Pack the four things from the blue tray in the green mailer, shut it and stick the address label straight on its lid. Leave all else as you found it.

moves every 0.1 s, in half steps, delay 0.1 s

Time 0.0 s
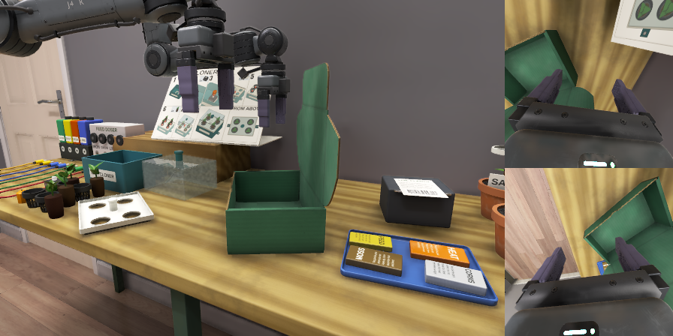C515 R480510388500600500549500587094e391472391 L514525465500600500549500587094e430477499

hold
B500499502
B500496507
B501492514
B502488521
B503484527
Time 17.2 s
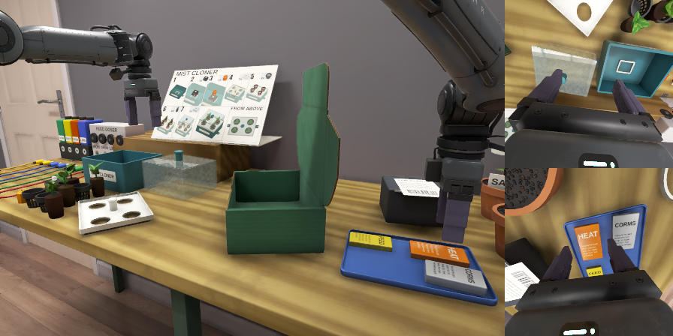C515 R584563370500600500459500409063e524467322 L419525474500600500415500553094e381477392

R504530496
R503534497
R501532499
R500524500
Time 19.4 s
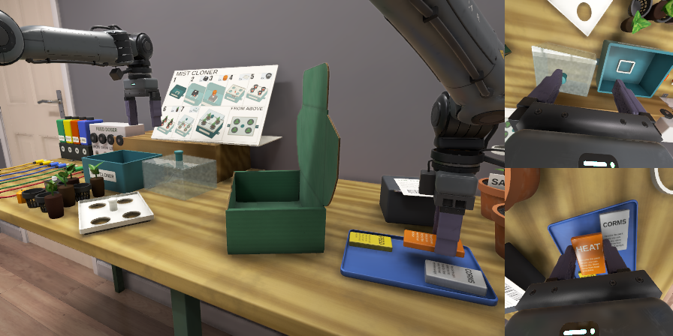C515 R578566364501600500453500411052e518469316 L419525474500600500415500553094e381477392

R414476443501522501500e398522443
R416476441499522501500e398512449
R414478440499522501500e396506456
R413478444500522500500e396498461
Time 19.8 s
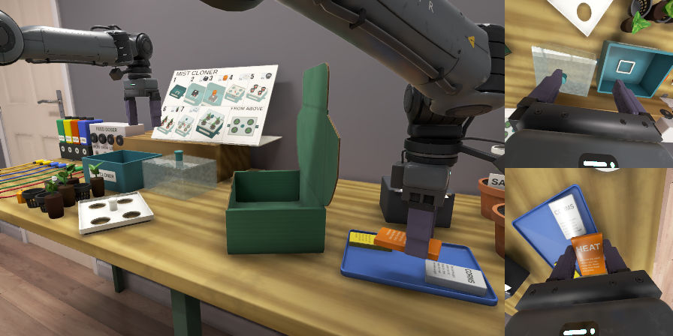C515 R560559351500600500440500420052e496474303 L419525474500600500415500553094e381477392

R411476451500522500500
R407476459500522500500
R406476476499522501500
R404476495500522503500
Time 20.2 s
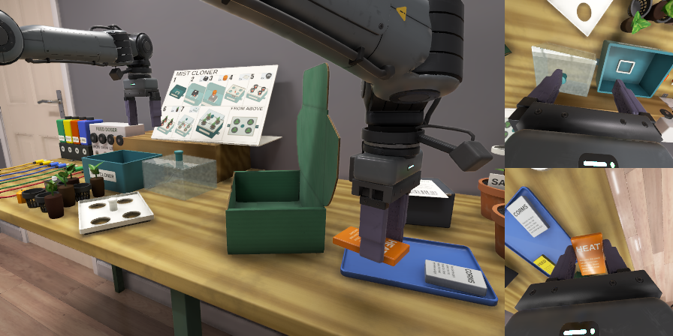C515 R540554340501600500427501431052e473472294 L419525474500600500415500553094e381477392

R410476519501522501500
R416476538500522500500
R429480558500520500500
R442486576500520500500
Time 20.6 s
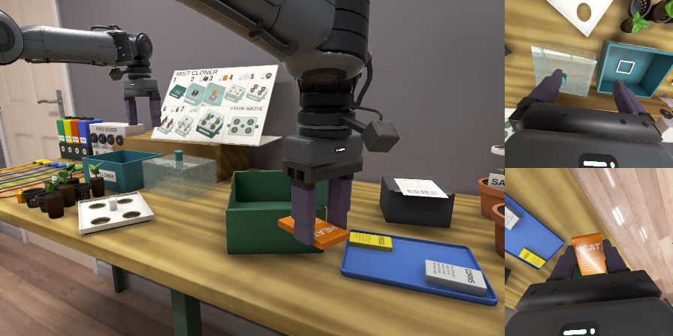C515 R520548344500600500417500445052e459466286 L419525474500600500415500553094e381477392

R459492590500522500500
R472496598500522500500
R484500603501520501500
R493502606501520501500
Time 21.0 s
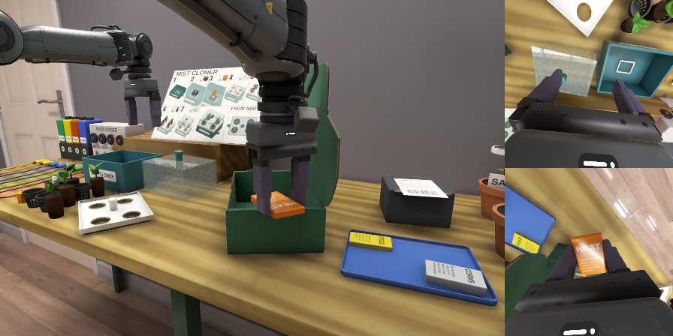C515 R510546362501600500409500459052e468469286 L419525474500600500415500553094e381477392

R495502606500522500500
R497502605500522500500
R497502605501520501500
R497502605501520501500
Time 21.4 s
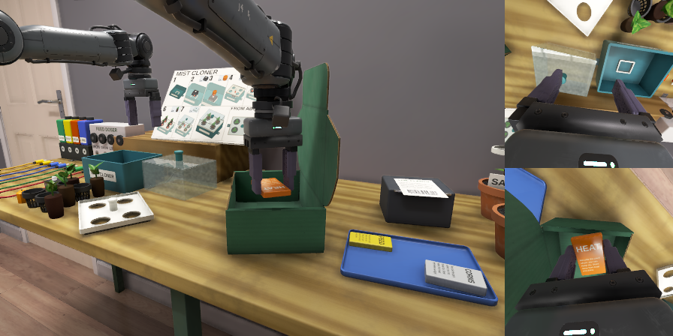C515 R508547386500600500403500475052e478475303 L419525474500600500415500553094e381477392

R497504605500522500500
R497508599500520500500
R498520585501516499500
R498538566501514499500
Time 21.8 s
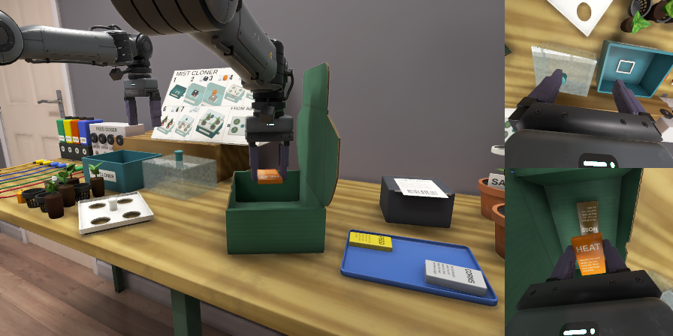C515 R508548409500600499400500491052e484477323 L419525474500600500415500553094e381477392

R498562540500510500500
R497578521
R498582507
R500572500
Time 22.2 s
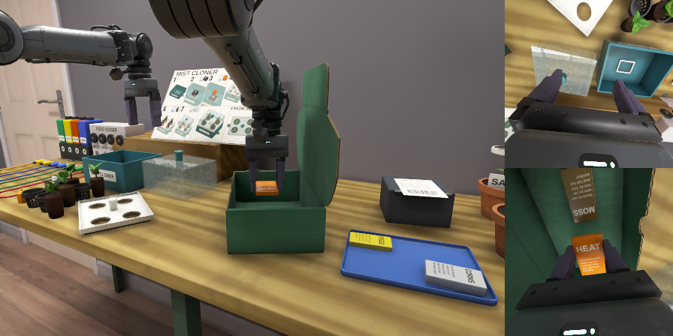C515 R507561419500600499400500498052e488475337 L419525474500600500415500553094e381477392

R499550499
R500530500503500500511
R500514500
R501504499500500500500
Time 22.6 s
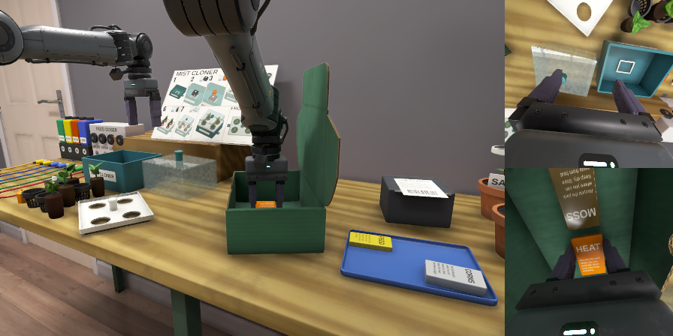C515 R507573419500600500400500498052e489474343 L419525474500600500415500553094e381477392

hold
hold
hold
hold
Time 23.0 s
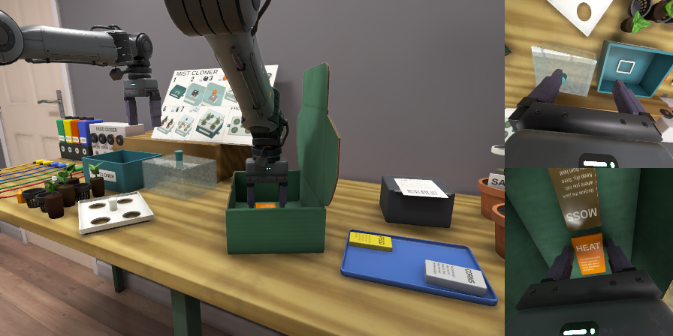C515 R507574419500600500400500498063e489474343 L419525474500600500415500553094e381477392

hold
R500476500
R500448500
R500428497
R500416494
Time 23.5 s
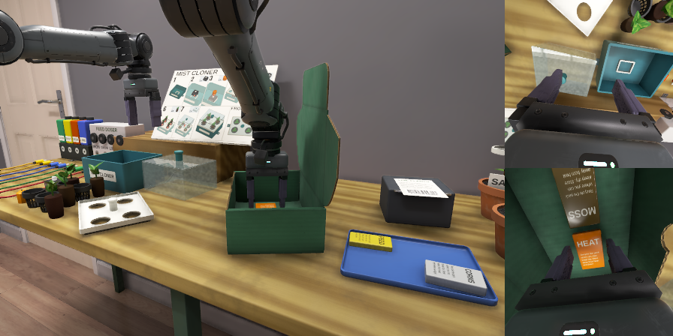C515 R507568419500600500400500498063e488475339 L419525474500600500415500553094e381477392

R500420479500494500500
R501436456500490500496
R501460429499486501500
R504480411499480501500
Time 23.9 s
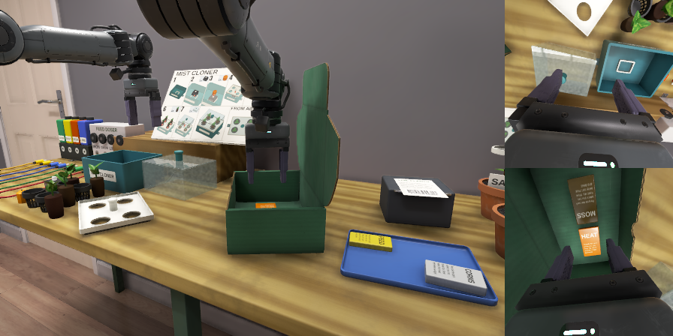C515 R507551414500600501400500494063e486477328 L419525474500600500415500553094e381477392

R503492398499476499500
R503496393499476499500
R503498393499476501500
R503498393499476501500
